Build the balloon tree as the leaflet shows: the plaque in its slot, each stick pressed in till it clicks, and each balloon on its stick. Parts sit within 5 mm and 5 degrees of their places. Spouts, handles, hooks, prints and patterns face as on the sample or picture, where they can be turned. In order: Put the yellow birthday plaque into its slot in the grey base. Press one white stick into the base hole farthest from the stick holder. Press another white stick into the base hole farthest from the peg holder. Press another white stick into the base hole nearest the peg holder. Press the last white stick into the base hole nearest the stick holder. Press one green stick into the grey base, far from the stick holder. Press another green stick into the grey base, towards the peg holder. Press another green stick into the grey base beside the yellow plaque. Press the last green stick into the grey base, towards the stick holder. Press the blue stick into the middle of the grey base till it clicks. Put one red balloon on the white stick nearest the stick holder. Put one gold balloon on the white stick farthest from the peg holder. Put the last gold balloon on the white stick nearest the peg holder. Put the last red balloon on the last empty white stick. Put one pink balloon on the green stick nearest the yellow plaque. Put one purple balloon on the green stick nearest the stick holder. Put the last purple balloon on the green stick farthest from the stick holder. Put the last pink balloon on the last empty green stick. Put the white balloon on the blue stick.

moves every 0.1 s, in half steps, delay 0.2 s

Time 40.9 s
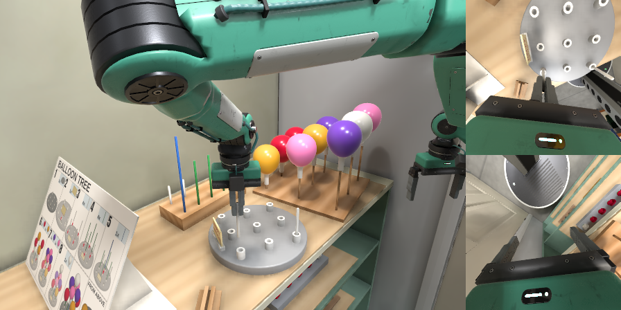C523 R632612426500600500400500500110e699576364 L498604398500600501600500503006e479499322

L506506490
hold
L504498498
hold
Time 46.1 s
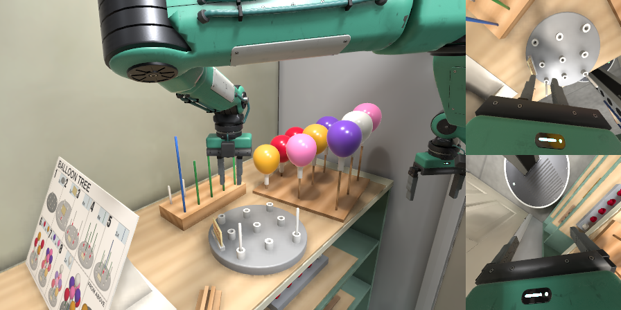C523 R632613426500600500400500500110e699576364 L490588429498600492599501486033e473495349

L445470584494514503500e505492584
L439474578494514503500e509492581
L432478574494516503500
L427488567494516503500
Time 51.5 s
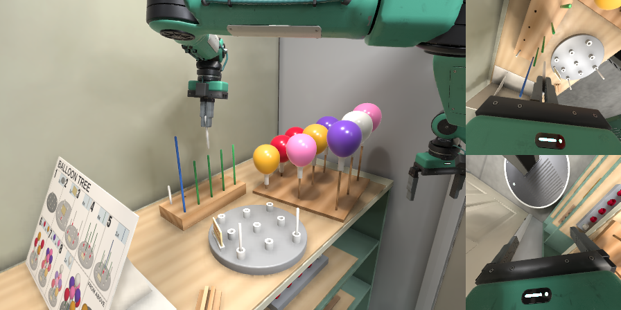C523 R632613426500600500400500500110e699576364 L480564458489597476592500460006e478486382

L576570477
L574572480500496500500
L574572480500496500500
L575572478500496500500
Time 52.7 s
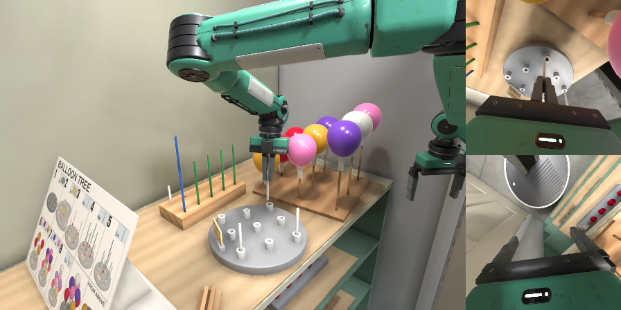C523 R632612426500600500400500500110e699576364 L521604447492597476595500468006e482505392

L504498498
hold
hold
L503500499
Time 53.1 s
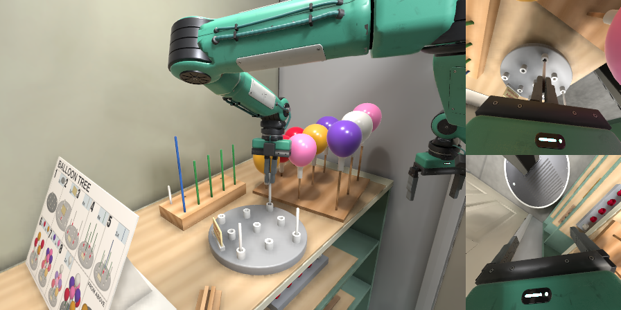C523 R632612426500600500400500500110e699576364 L522605446492597476595500468006e482505392

L502504497
L503508495499500502500
L502508497
L503508499
L503510499
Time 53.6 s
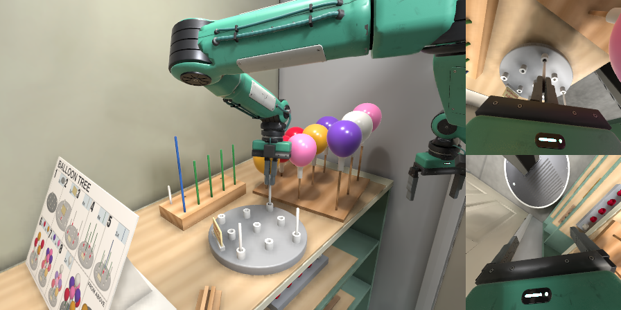C523 R632612426500600500400500500110e699576364 L522607446492597476595500468006e482506392

L504510498
L502512497
L503514495
L503512495496500500500
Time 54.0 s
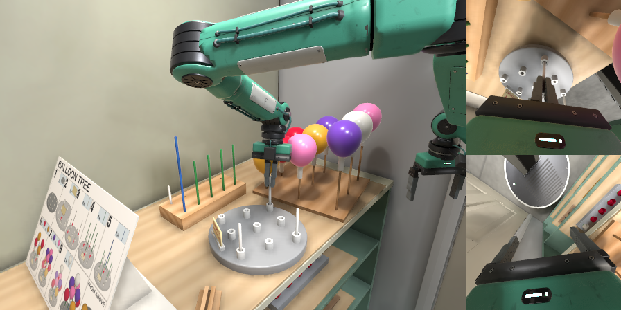C523 R632613426500600500400500500110e699576364 L522609446492597477595501468006e483508392

L503510495
L503510495
L501512494
L502514492
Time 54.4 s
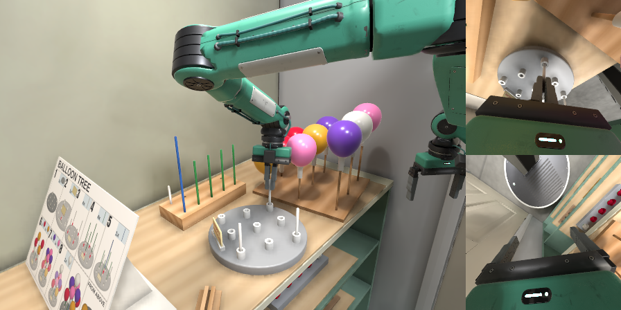C523 R632613426500600500400500500110e699576364 L522611447492597476595500468006e483509393

L502516492
L501516494
L501516494
L502522492
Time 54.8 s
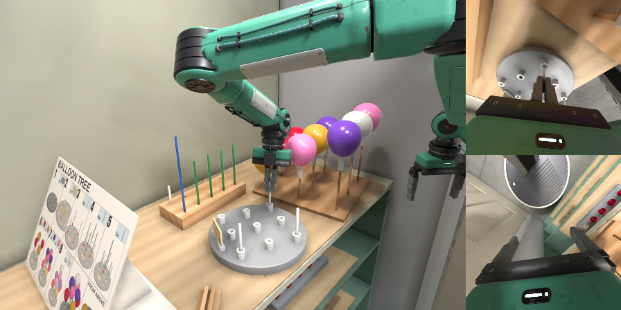C523 R632612426500600500400500500110e699576364 L522612447491597476595500468006e484510394

L501498498500500500500
hold
hold
hold
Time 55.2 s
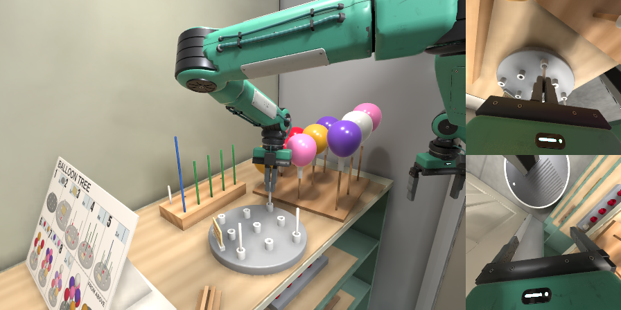C523 R632613426500600500400500500110e699576364 L522612447492597475595500468006e484510394

hold
hold
hold
L501496498
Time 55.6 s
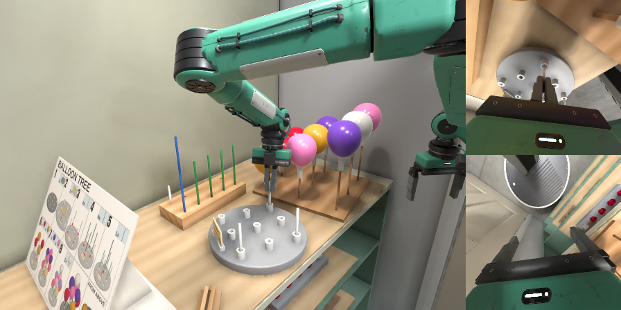C523 R632612426500600500400500500110e699576364 L522612447492597476595500468006e483510394

hold
hold
L503496499
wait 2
L503496499500500500527
hold
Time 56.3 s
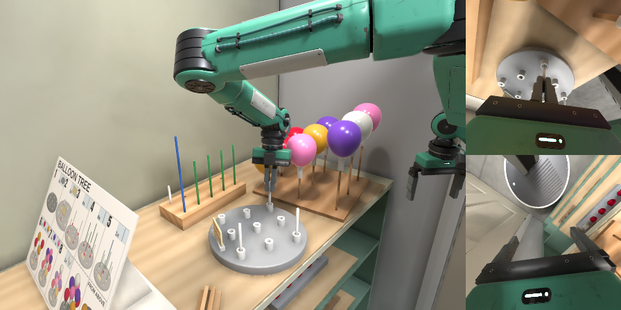C523 R632612426500600500400500500110e699576364 L522612447492597476595500468007e483510394

hold
hold
L503494499
L503486499
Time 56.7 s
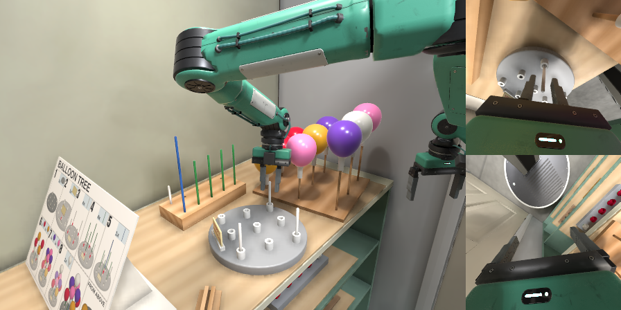C523 R632612426500600500400500500110e699576364 L522612447492597476595500468033e483510394

L500472500
L496458502
L488446509
L474442517
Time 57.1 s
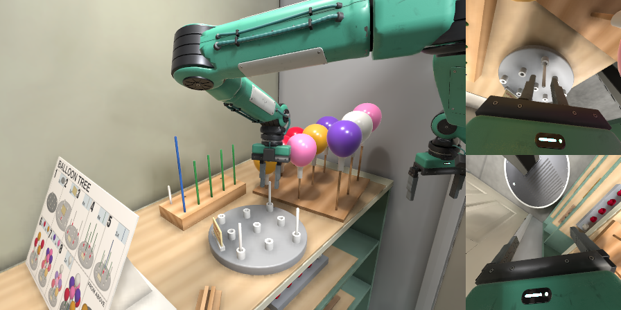C523 R632612426500600500400500500110e699576364 L521607447492597476595500468033e482507392

L457444526
L445448535500502500500
L436450544504504498500
L431448544506506497500e495472493
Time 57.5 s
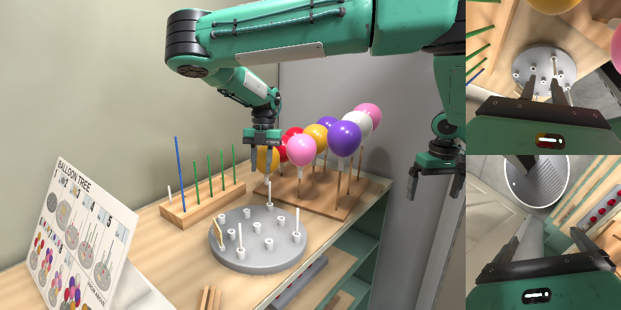C523 R632612426500600500400500500110e699576364 L510593454492597476594500467033e481501390

L429444544509510496500e494470490
L431442541510514494500e494474490
Re499498502 L429446535511516493500
L422452531513516494500
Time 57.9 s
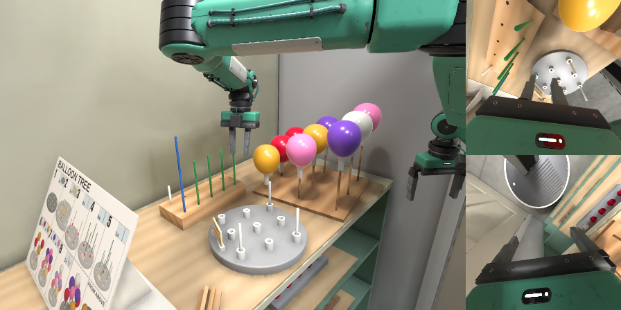C523 R632613426500600500400500500110e699577364 L496583463494598482592498461033e479495388

L413468524513516494500
L408484516512516491500
L403490504514516492500
L402496490514516492500
